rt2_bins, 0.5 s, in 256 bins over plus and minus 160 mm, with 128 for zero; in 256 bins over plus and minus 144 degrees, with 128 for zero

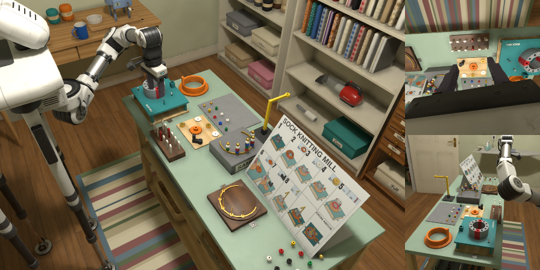R 557 -155 305, 0 0 -100, -17 98 0, 60. Base. Camera 179 -1167 1083, 36 62 -69, 86 -50 0

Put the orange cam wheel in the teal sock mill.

0 190 199 92 128 128 149 176 128 128 128
